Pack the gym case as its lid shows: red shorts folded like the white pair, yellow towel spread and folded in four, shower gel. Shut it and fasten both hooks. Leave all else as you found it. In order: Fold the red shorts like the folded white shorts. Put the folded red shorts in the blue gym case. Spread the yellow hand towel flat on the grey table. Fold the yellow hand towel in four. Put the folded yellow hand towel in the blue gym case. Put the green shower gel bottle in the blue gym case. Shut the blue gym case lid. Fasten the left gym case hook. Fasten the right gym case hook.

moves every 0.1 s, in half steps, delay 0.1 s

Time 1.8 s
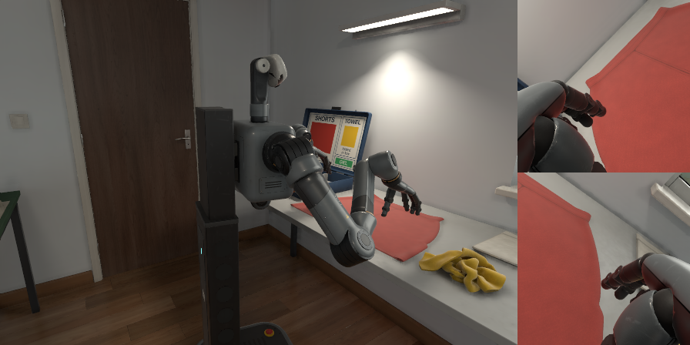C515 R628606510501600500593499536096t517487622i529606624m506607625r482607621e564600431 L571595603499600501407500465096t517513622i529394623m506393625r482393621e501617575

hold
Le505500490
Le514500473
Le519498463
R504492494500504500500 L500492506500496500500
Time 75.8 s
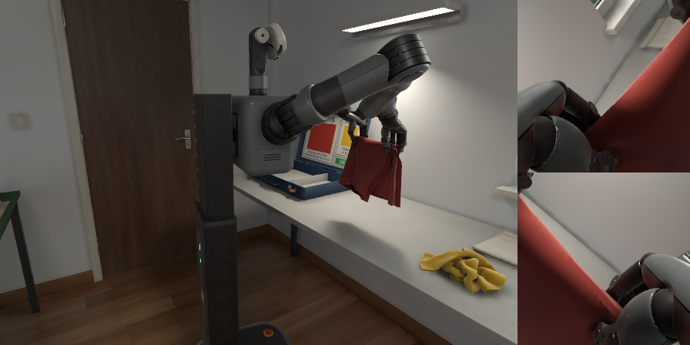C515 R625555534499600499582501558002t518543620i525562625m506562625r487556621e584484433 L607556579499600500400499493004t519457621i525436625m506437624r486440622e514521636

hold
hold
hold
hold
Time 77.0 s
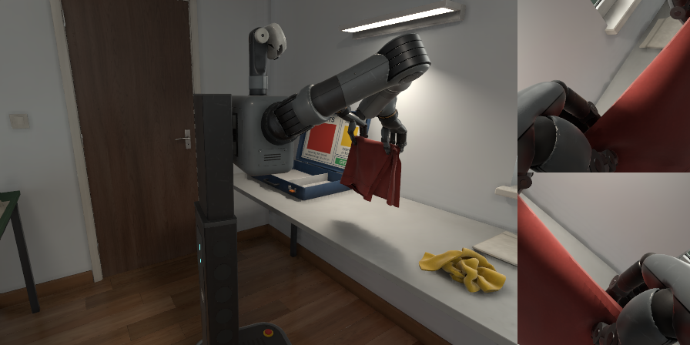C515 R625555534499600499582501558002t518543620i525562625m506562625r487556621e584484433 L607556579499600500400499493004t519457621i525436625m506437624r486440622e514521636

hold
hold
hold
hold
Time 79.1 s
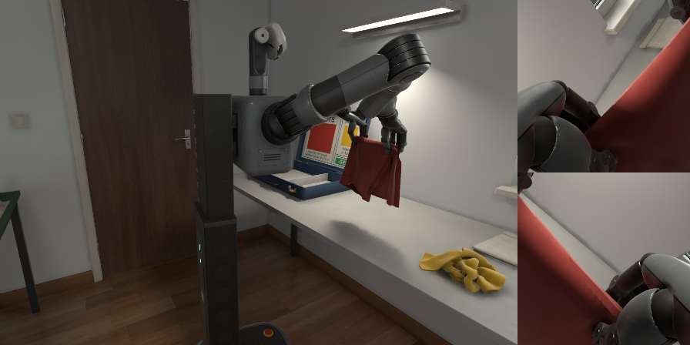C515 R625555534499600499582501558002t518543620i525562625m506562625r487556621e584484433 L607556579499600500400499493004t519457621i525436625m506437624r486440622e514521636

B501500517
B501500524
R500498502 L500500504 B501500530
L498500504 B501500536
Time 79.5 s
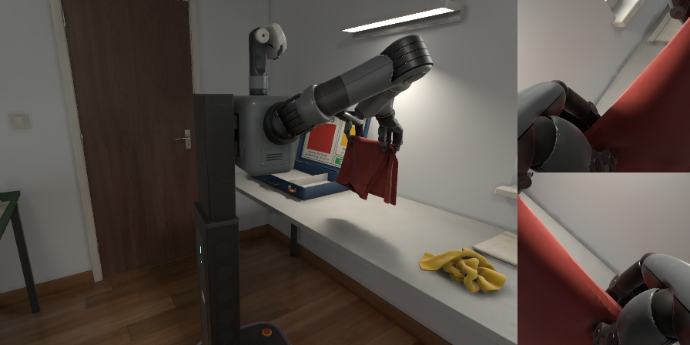C515 R624555541499600499578501562002t518543620i525562625m506562625r487556621e588484437 L603556586499600500401499488004t519457621i525436625m506437624r486440622e508521637

R498498502 B501500540
L498498502 B501500545
B502500551
B502500556
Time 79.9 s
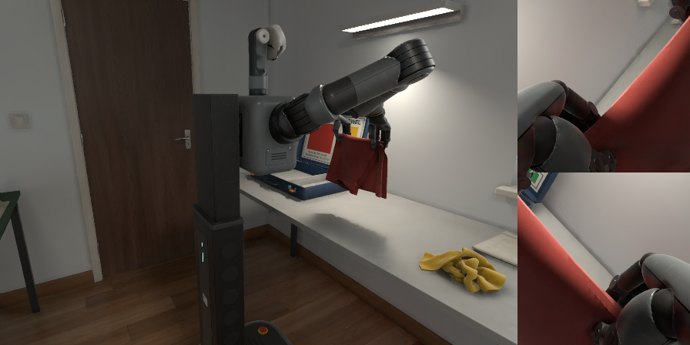C515 R619554559500600499570501571002t518543620i525562625m506561625r487556621e596484450 L593556600499600500403499475004t519457621i525436625m506437624r486440622e493520639

B502500560
B502500564
R498498500 L496498502 B503500569
B503500573
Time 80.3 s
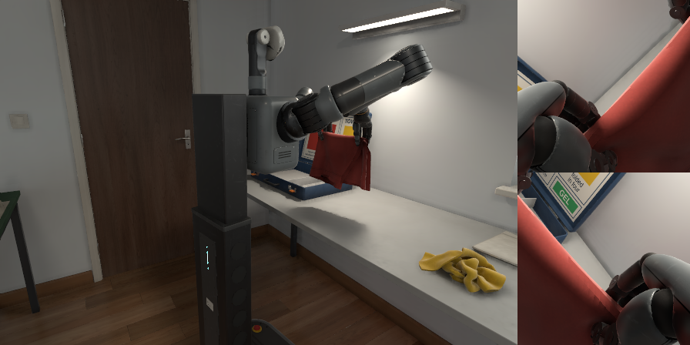C515 R606554586500600499553501585002t518543620i525562625m506561625r487556621e608484477 L572556621499600500411499455004t518457621i525436625m506437624r486440622e463520637

B502500576
B502500578
B503500581
B503500583
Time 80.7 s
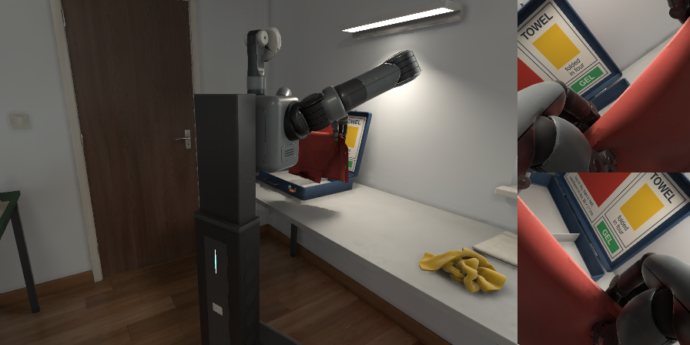C515 R589554609500600499535501594002t519543620i525562625m506561625r487556621e612484499 L548556636499600500422499438004t518457621i525436625m506437624r486440622e442520631

Rr500499500 B503500585
B503500585
B503500586
B503500586
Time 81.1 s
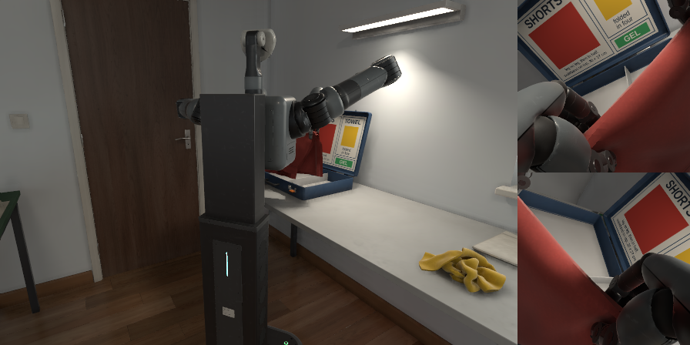C515 R561555631500600499510501599002t519543620i525562625m506561624r487555621e611484531 L515556648500600500440499420004t518457621i525436625m506437624r486440622e414520616

B503500586
B503500585
B503500583
B503500582
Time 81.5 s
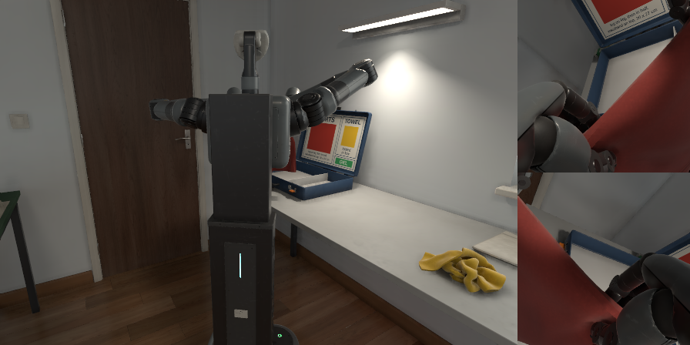C515 R524554648500600499481501598002t519543620i525562625m506561624r487555621e599484569 L475556650500600499465499406004t517457621i525436625m506437624r486440622e385520587

B503500579
B503500576
B503500573
B502500570
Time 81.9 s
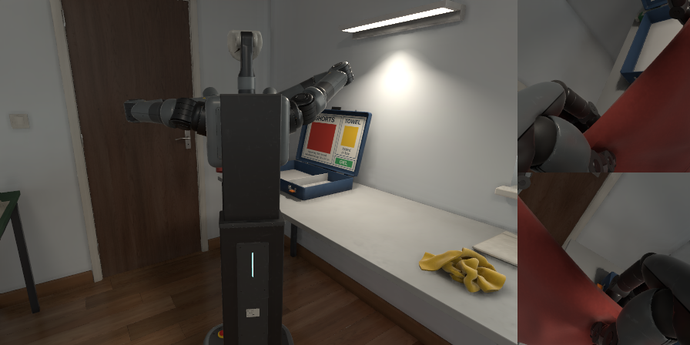C515 R492554653501600499459501591002t519543620i525562625m506561624r487555621e584484594 L444556644500600499488499401004t517457621i525436625m506437624r486440622e371520562

B502500566
B502500561
B502500557
B502500551
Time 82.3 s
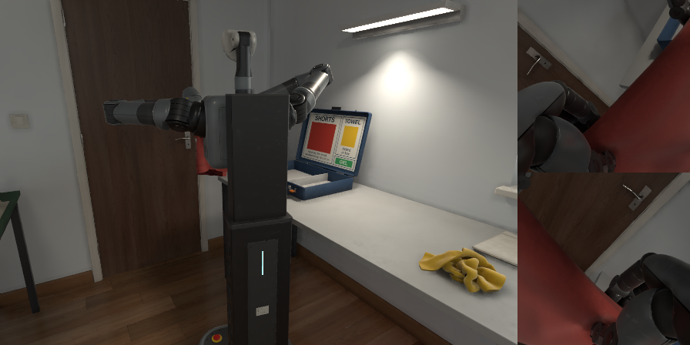C515 R466554651501600499443501582002t519543620i525562625m506561624r487555621e567484610 L420556633500600500507499400004t517457621i525437625m506437624r486440622e364520539

L502498500 B502500546
R504500500 B502500541
B501500536
L500500500 B501500529
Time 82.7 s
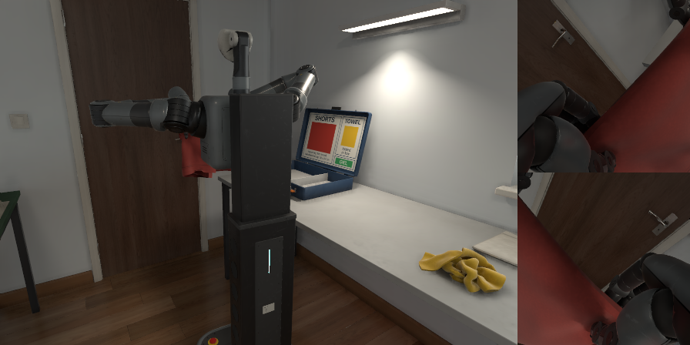C515 R450555648501600500433501575002t519543620i525562625m506561624r487555621e556484618 L407556625500600499518499402004t517457621i525437625m506437624r486440622e362520526

R504498500 B501500523
Lm500510496 B501500517
R506500502 L502498502 B501500511
B500500505
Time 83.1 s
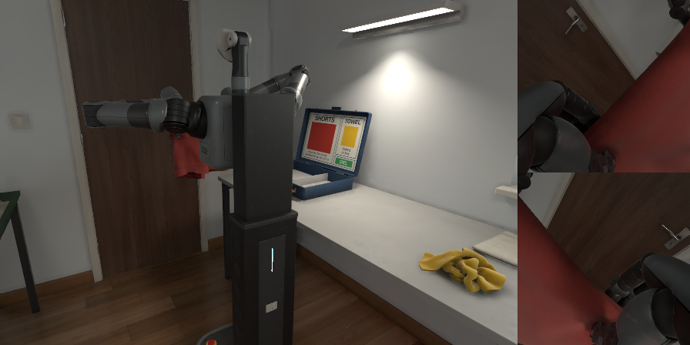C515 R441554645501600500429501570002t519543620i525562625m506561624r487555621e548484623 L400556619500600500525500403004t517457621i525437625m506437624r486440622e361521517

B502500501
B508500500
B516500499
B522500500
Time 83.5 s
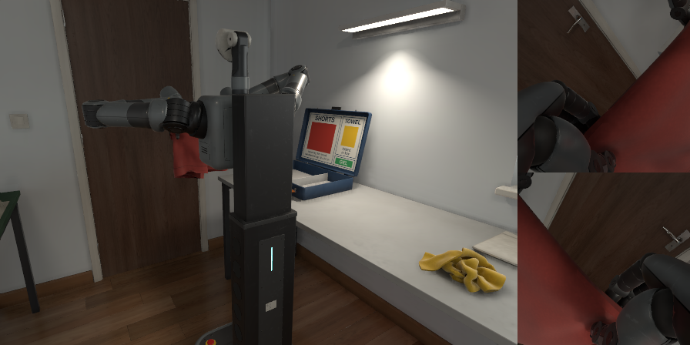C515 R440554646500600500428500570002t519543620i525562625m506561624r487555621e547484625 L399555620500600500525500403004t517457621i525437625m506437624r486440622e360521517

B528500500
B535500501
B541500501
B546500501
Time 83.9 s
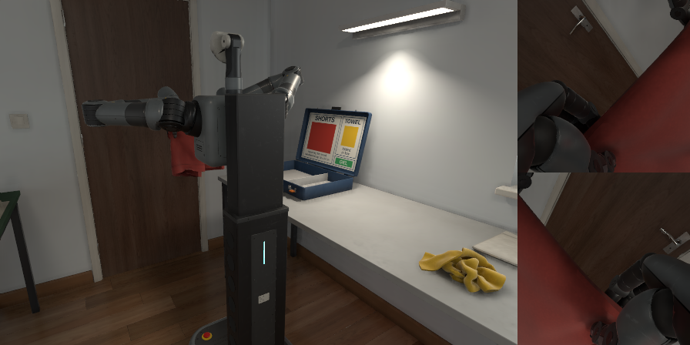C515 R432554660501600500428501570002t519543620i525562625m506561624r487555621e538484639 L390556634500600500525500403004t517457621i525437625m506437624r486440622e351521532

R500500502 B551500501
B556500501
B560500500
B562500500
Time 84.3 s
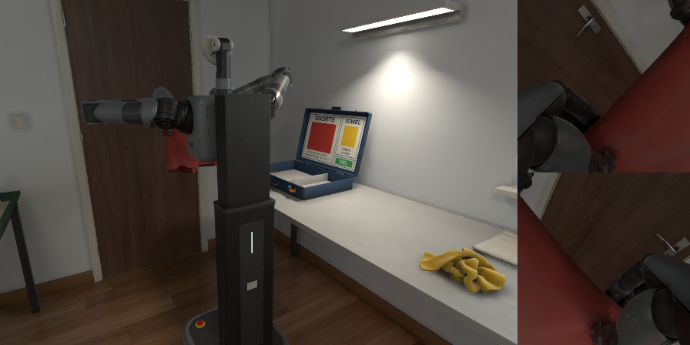C515 R419554681501600500428501570002t519543620i525562625m506561624r487555621e526484659 L377556655500600500525500403004t517457621i525437625m506437624r486440622e339521552

B565500500
B567500500
B568500500
B569500500
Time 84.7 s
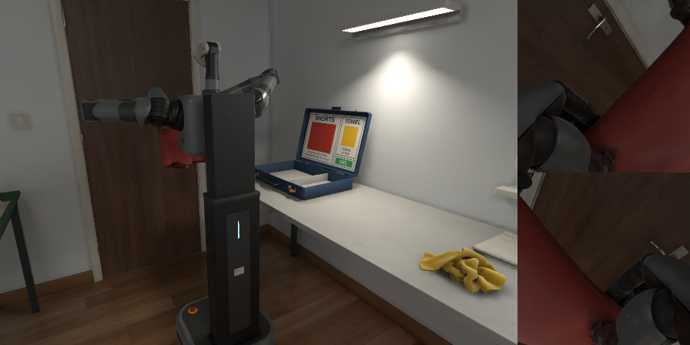C515 R406554702501600500428501570002t519543620i525562625m506561624r487555621e514484678 L364556676500600500525500403004t517457621i525437625m506437624r486440622e328521571

B569500500
B567500500
B565500500
B564500500
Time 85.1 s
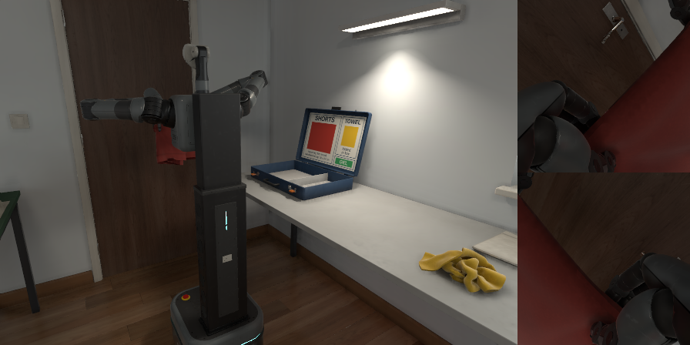C515 R388555731501600499428501570002t519543620i525562625m506561624r487555621e495484710 L346556705500600499525499403004t517457621i525437625m506437624r486440622e308521603

B560500500
B556500500
B552500500
B548500500
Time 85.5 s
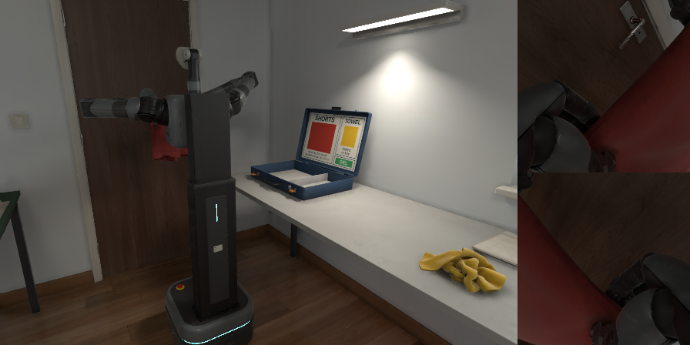C515 R376555750501600499428501570002t519543620i525562625m506561624r487555621e485484726 L335556725500600499525499403004t517457621i525437625m506437624r486440622e298521619

B542500500
B537500500
B530500500
B524500500
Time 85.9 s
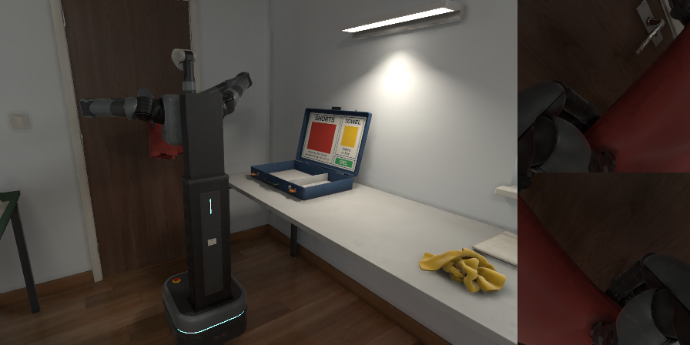C515 R366555767501600499428501570002t519543620i525562625m506561624r487555621e473484745 L325556741500600499525499403004t517457621i525437625m506437624r486440622e286521638

B518500500
B510500500
hold
B501500496
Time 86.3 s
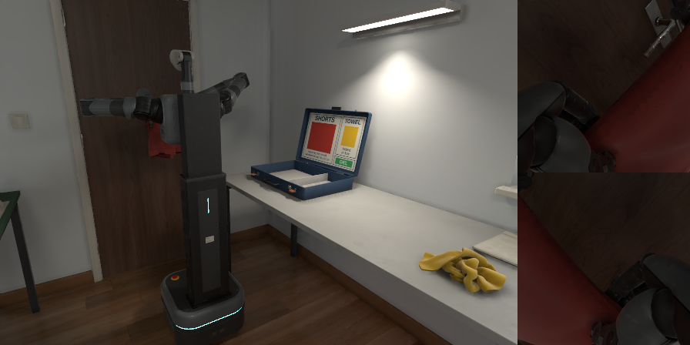C515 R363555771501600499428501570002t519543620i525562625m506561624r487555621e470484749 L322556745500600499525499403004t517457621i525437625m506437624r486440622e284521642

B500500489
B500500481
B501500474
R504500504 L502500502 B501500467
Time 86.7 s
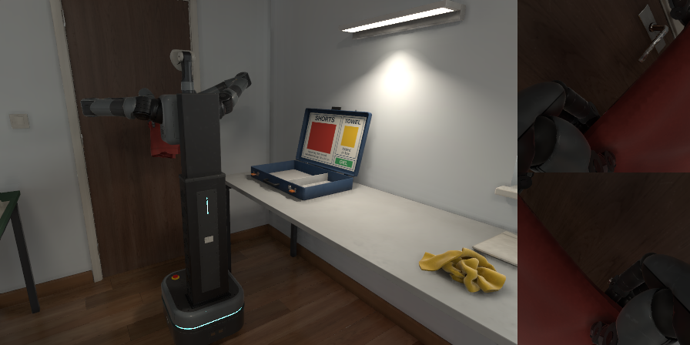C515 R370554773501600500432501573002t519543620i525562625m506561624r487555621e475484747 L327556749500600500521500402004t517457621i525437625m506437624r486440622e284521649

L502500502 B501500461
B501500456
R504498498 B502500451
R504498500500502500500 B502500445
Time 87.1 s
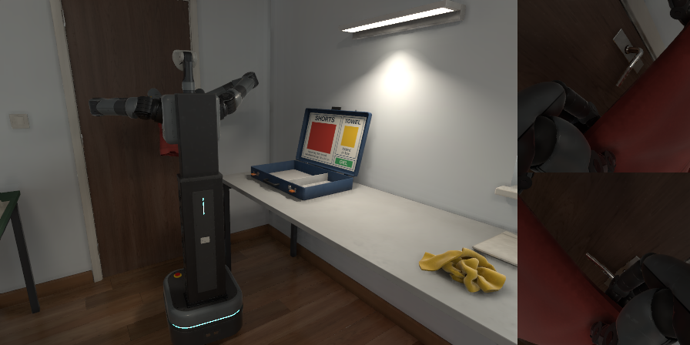C515 R384554778501600500440501580002t519543620i525562625m506561624r487555621e484484741 L339556759500600500510500400004t517457621i525437625m506437624r486440622e285521661

B502500440
L502500500 B502500435
B502500431
B502500427
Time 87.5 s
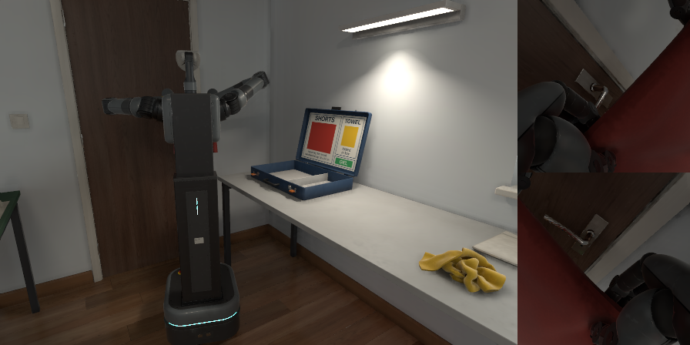C515 R410555782501600499457501590002t519543620i525562625m506561624r487555621e501484728 L362556772500600499491499400004t517457621i525437625m506437624r486440622e290521685

B502500423
L500498500 B502500420
R504500498 B503500418
B503500417
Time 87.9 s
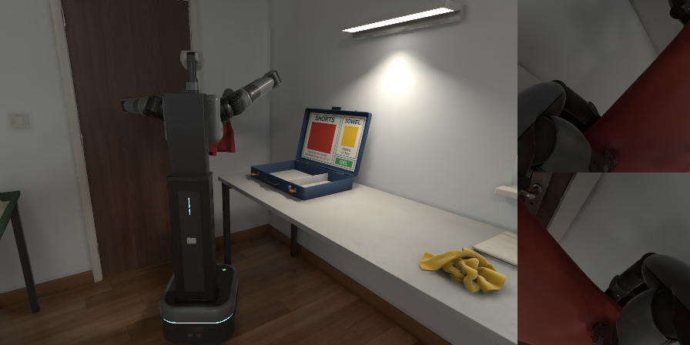C515 R447554779500600499482501598002t518543620i525562625m506561624r487555621e521484700 L398556782500600500465499406004t518457621i525437625m506437624r486440622e307521720

B502500416
B502500415
B503500415
B503500415
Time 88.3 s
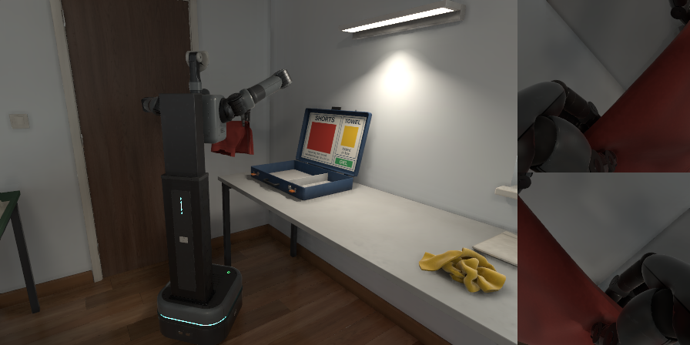C515 R480555767500600499507501600002t518543620i525562625m506561624r487555621e532484672 L433556782500600500443499418004t518457621i525437625m506437624r486440622e330521745

B503500416
B503500418
R500498498 B502500422
B502500424
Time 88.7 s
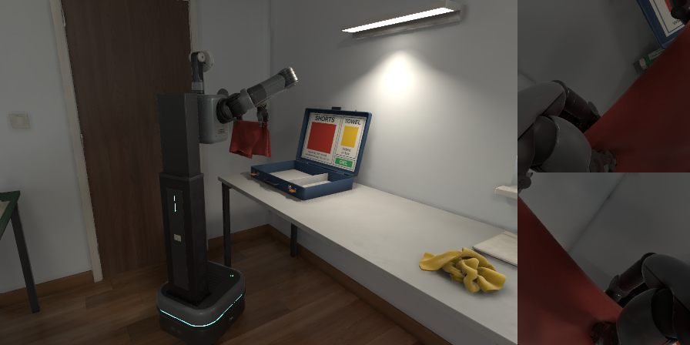C515 R508555748500600499532501595002t518543620i525562625m506561624r487555621e536484643 L467556774499600500424499435004t518457621i525437625m506437624r486440622e358521764

Rm500490496 B502500428
B502500432
B502500437
B502500442
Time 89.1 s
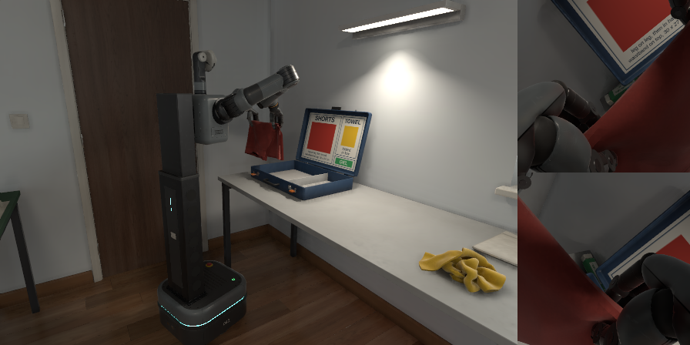C515 R528555727500600499551501586002t518543620i525562625m506561625r487555621e533484619 L493556761499600500412499452004t518457621i525437625m506437624r486440622e384521774

B502500447
R498498500 L496498502 B502500453
B502500459
B501500466
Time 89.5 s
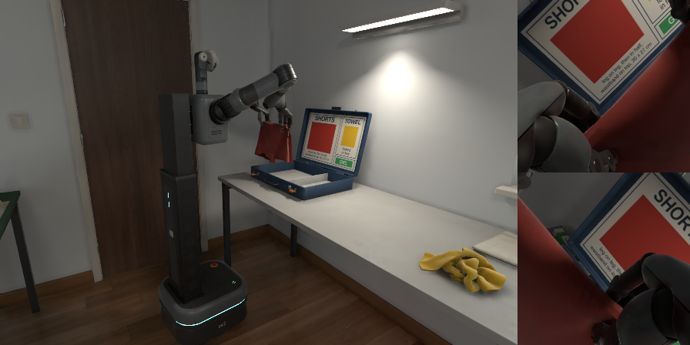C515 R539554710499600499563501578002t518543620i525562625m506561625r487555621e528484602 L509556749499600500406499465004t518457621i525437625m506437624r486440622e403521777

B501500471
B501500478
R498498502 B500500485
L496500504 B500500492
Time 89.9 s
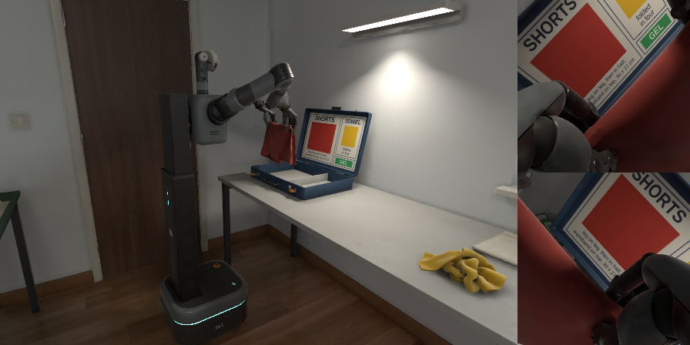C515 R543555701499600499568501573002t517543621i525562625m506561625r487555621e525484594 L516556742499600500404499472004t519457621i525437625m506437624r486440622e413521778

hold
hold
R500500500 L500498502
hold
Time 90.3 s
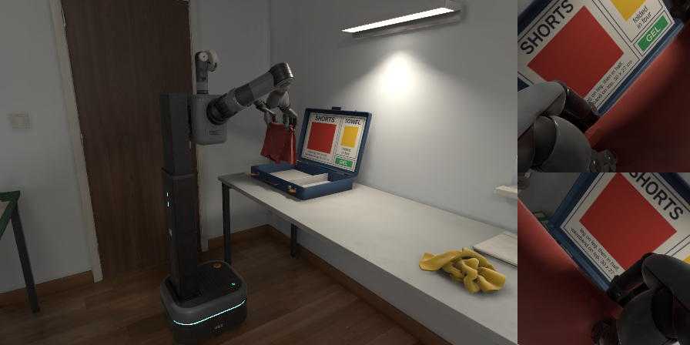C515 R543554701500600499569501573002t517543621i525562625m506561625r487555621e524484594 L516556742499600500404499472004t519457621i525437625m506437624r486440622e413521778

hold
hold
hold
hold
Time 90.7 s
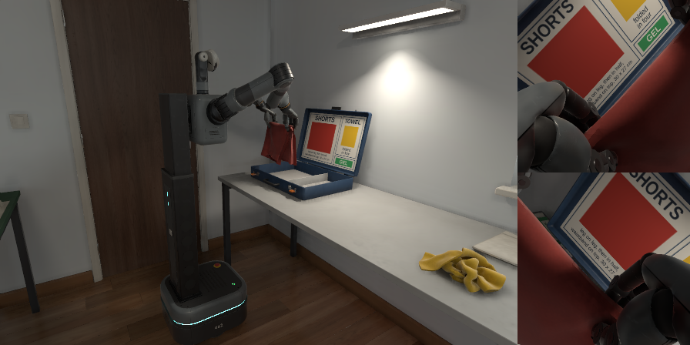C515 R543554701500600499569501573002t517543621i525562625m506561625r487555621e524484594 L516556742499600500404499472004t519457621i525437625m506437624r486441621e413521778

hold
hold
hold
hold
hold
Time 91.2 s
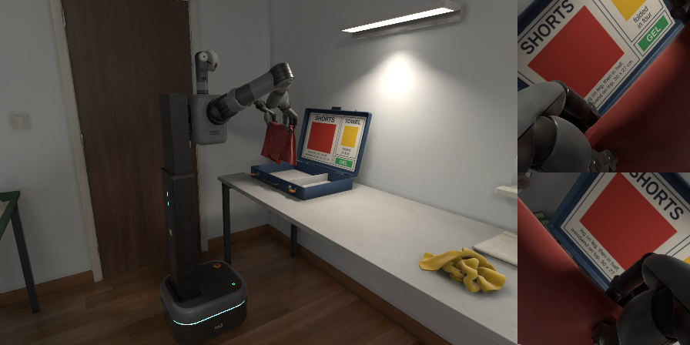C515 R543554701500600499569501573002t517543621i525562625m506561625r487555621e525484594 L516556742499600500404499472004t519457621i525437625m506437624r486441621e413521778

R488516503 L490516503
R475532506500502500500 L479534508500502500500
R469538507 L473540512500504500500
R469536509502502498500 L475538512
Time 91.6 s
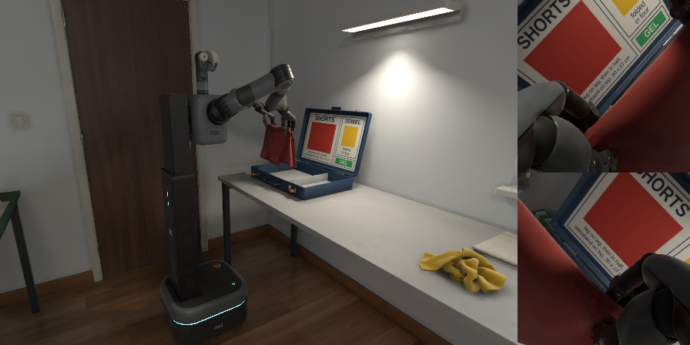C515 R540559702499600499569501572002t517543621i525562625m506561625r487555621e526485596 L514561743499600500404499473004t519457621i525437625m506437624r486441621e410522778

R469536507502504498500 L477540510500504498500
R473538506 L481540508
R487542507 L491542507
R501544508e510514523 L503544508
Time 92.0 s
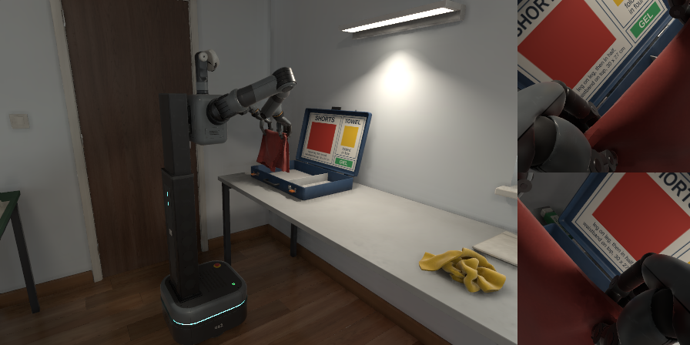C515 R534568704500600500570500571002t517543621i525561625m506561625r487555621e528488600 L509570745500600500403500475004t519457621i525437625m506437624r486441621e403524779

R507544509 L509546509
R511544509 L511542511
R517538511500500502500 L517536513
R525530514 L527526516498500502500
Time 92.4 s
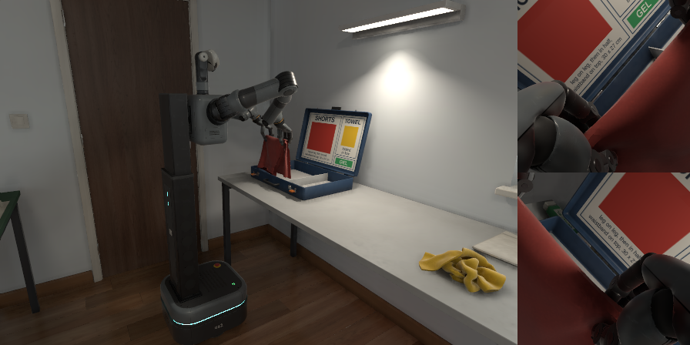C515 R536577706500600500570500571002t517543621i525561625m506561625r487555621e531492605 L511579748500600500403500476004t519457621i525437625m506437624r486441621e403529778

R531524519 L533522519
R534520521500500502500 L536520521
R536520521 L536520523500500500500
R536520521 L534518521500500502500e530506497
